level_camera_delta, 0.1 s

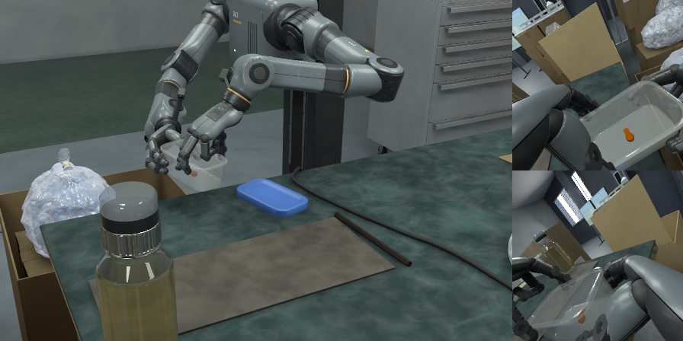R -173 538 1290, 64 29 -71, -74 -1 -67, 74, tips 17 1 123, 28 93 125, 6 91 124, -14 43 56. L -115 510 1225, -12 98 13, 75 0 67, 86, tips 17 5 124, 28 -101 125, 6 -94 125, -13 -41 60. Camera 623, 0 40 92, 100 0 0

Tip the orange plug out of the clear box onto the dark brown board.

R500500500500500500504t500497500i501505500m500504500r500500501 L500500500500500500485t501479502i500508502m500512499r500500499
